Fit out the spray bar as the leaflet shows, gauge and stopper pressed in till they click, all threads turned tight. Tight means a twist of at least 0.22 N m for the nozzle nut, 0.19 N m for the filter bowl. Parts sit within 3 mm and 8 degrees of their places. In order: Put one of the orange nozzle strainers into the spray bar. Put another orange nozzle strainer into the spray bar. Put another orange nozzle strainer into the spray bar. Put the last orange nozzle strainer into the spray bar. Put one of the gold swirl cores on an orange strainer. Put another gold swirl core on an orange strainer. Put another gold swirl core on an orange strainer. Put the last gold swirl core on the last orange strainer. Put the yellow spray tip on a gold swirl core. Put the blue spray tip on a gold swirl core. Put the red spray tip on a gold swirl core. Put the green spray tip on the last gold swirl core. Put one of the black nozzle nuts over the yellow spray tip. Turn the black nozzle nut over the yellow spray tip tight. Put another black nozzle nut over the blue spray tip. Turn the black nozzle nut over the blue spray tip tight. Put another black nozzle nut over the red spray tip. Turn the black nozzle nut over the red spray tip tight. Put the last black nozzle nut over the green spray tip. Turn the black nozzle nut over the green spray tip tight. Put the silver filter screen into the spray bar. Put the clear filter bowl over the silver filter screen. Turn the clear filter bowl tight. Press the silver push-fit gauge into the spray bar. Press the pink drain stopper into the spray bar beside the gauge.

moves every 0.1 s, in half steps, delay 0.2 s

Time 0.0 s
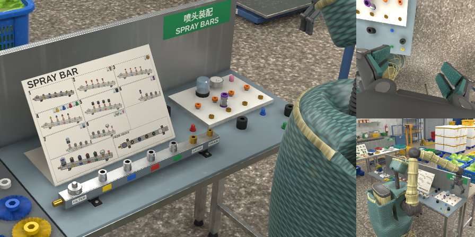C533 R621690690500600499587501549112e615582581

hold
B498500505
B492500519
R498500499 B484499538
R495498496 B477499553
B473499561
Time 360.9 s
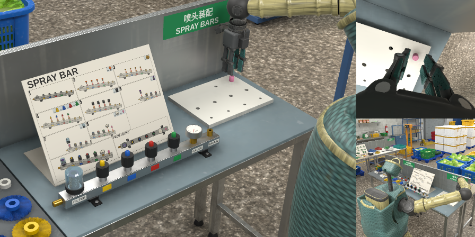C533 R559746727500600500578500563036e670667686

R499498499
hold
R499500499
R499512499
R500526500
R500536500
R500538500500502500500
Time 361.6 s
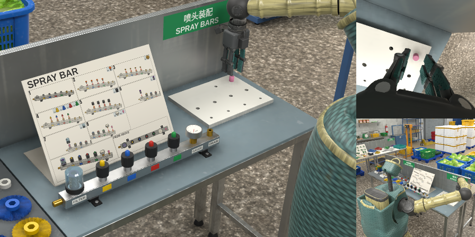C533 R559747727500600500578500563036e670667686

R500526497
R499512499
hold
R500500500
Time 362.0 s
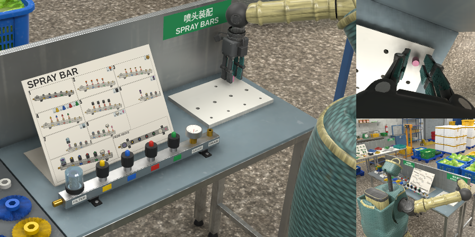C533 R559755727500600500578500562036e669669686

R501500499500500500471
hold
R499498499
hold
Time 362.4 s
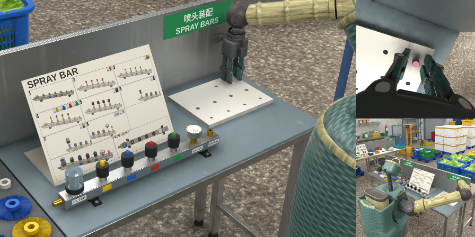C533 R559755727500600500578500562035e669669686

hold
R501494499e501506501
R501488499
R499480499
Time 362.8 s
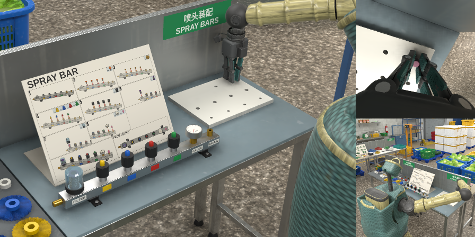C533 R559755727500600500578500562013e669669686

R497474495
R494470479
R490470459
R480472432e501484496
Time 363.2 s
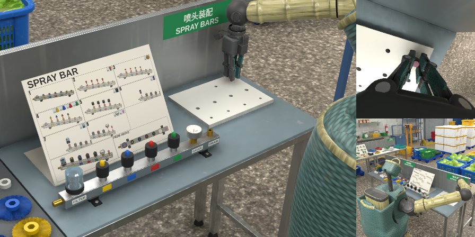C533 R559751726500600500578500562013e669669686

R473478410e498484496
R471482400e494482495
R471486397e488480495
R471488394e483480495
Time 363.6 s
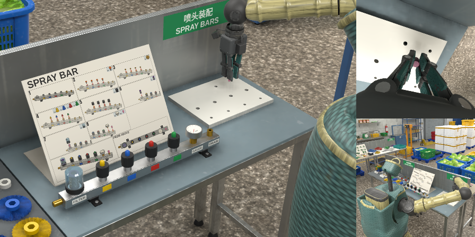C533 R555746713500600500578500562013e670665685

R470488396e477480496
R470488396e473476495
R471488397e468474493
R472488395e464474492
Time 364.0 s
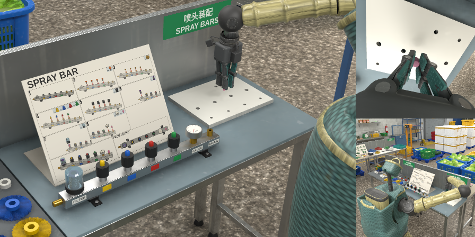C533 R549743691500600500578500562013e666661684

R472490395e461474492
R470488396e454472491
R470488396e451472489
R471488397e448472486
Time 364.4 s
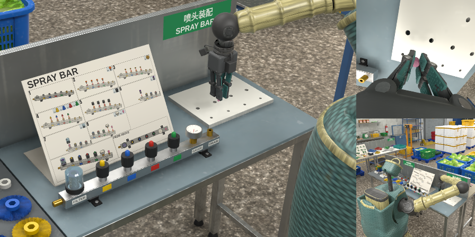C533 R543741669500600500578500562013e659655682

R471488397e445470486
R471490403e444472485
R473492412e447474485
R482494433e458482487
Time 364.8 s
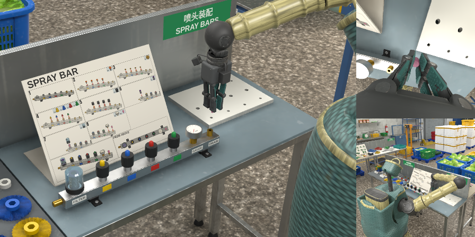C533 R537738647500600500579500562013e647648679

R487494454e474486490
R493496475e486494495
R496498489
R498500496
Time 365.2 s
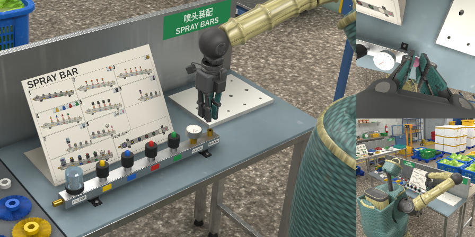C533 R532737632500600500578500562013e638643676

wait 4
R500500500
R501500501
hold
hold
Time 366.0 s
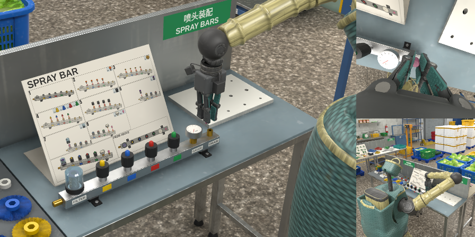C533 R532737630500600500578500562013e637643676

hold
R502502494
R506504487
R512506481
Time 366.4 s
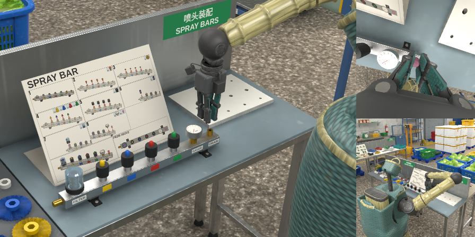C533 R532737631500600500578500562013e637643676

R513508479
R509506487
R504506493
R500508497
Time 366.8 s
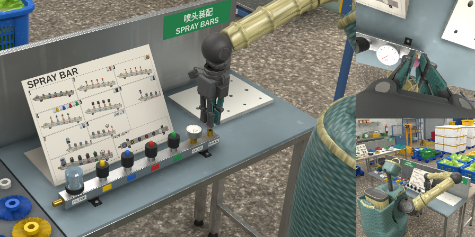C533 R534738627500600500578500562013e637642676

R500512500e496510504
R500512500e498512506
R500512500
hold
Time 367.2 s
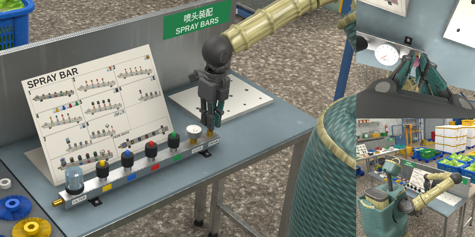C533 R535740627500600500578500562013e637643676

hold
hold
R500506500
R500514500
R500520500
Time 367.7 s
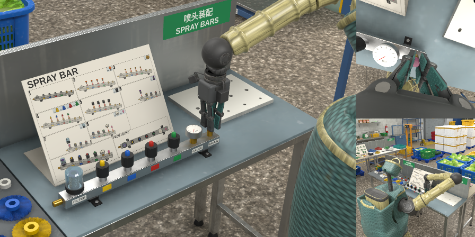C533 R535742627500600500578500562013e636644677

R500520500
R500526500
R500532500
hold
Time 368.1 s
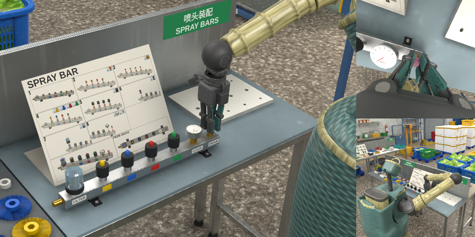C533 R535743626500600500578500562013e636644677

hold
R500520500e496514504
R500508500e500508503
R500502500e501502501
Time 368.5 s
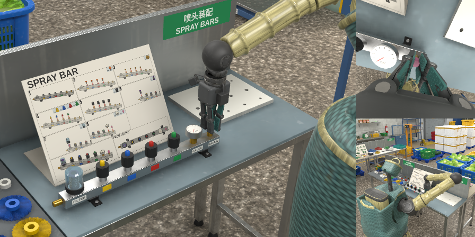C533 R535743626500600500578500562013e635644676

R500496500e500498500
hold
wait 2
R500498500
R500500500500500500516
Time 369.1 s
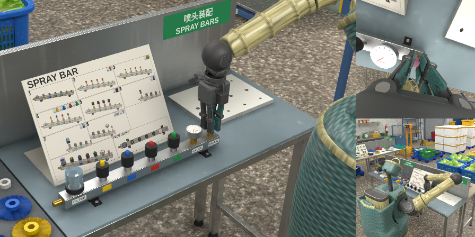C533 R535743626500600500578500562013e636645677

hold
hold
hold
hold
R499496499
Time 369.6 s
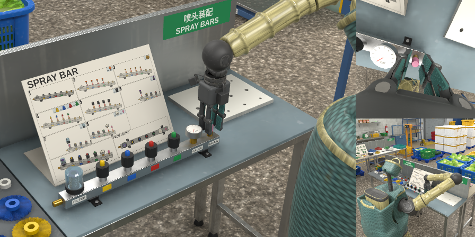C533 R535743627500600500578500562029e636645677

R499488499
R500478500
R501468499500500500540
R506454490500500500540e515484492
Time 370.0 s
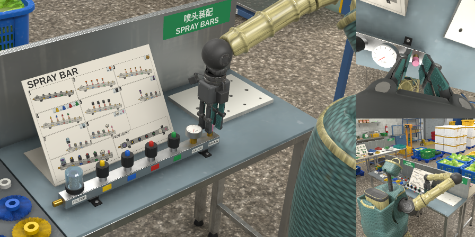C533 R535742627500600500578500562029e636644677

R516440479500500500539e523478489
R526426467e530470484
R533420460e533464481
R534422455e531464480
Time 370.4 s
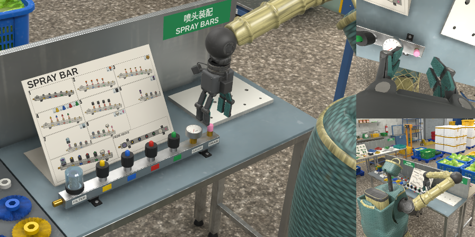C533 R537731624500600500578501562070e640640675

R531428458e529468480
R525446469e522478485
R516464479e512486489
R508482488e505492494
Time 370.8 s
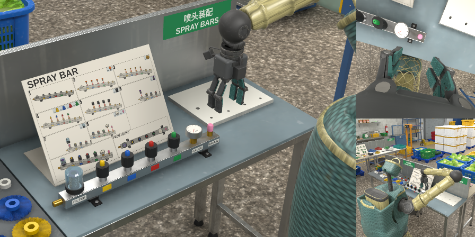C533 R544715615499600500578501562070e647632671

R504492493e500498497
hold
hold
hold
